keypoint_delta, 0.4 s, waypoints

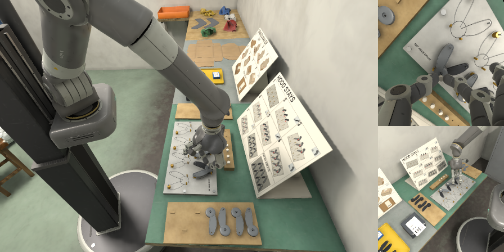R 39 616 453, -3 100 -1, -67 -2 74, 7, tips 0 -16 176, 30 100 174, 0 14 178, -30 101 174. Base. Camera 1485, -4 68 73, 100 6 0

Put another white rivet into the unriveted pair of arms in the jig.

R506509508483498493493498483t500504499i500500500m500493497r500500500 B500500499
